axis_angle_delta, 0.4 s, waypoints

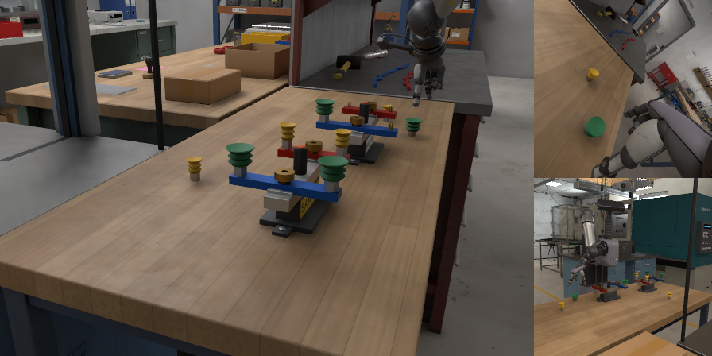R 295 -497 976, 0 0 -100, -31 -95 0, 59, tips 12 -10 103, 13 88 104, 5 36 62, -8 34 55. Base. Camera 333 636 1204, 25 -90 -37, -96 -28 2

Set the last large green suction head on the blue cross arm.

position: -0.2 -0.2 -1.1; rotation: -0.09 -0.10 0.99 1.0; gripper: 5.9; thumb: 0.0 0.0 0.0; index: 0.0 0.1 0.0; middle: 0.0 0.0 0.0; ring: 0.0 0.0 0.0
base: 0.0 0.1 0.0
